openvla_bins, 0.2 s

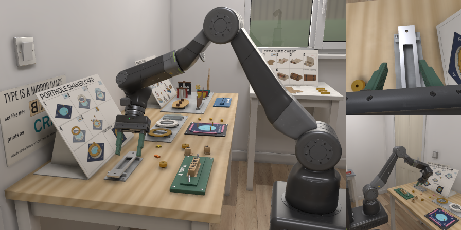R -145 121 1068, -11 94 -32, -98 -4 21, 60. Base. Camera 452, -1 -97 -26

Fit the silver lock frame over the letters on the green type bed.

120 142 129 128 128 128 140 128 128 128
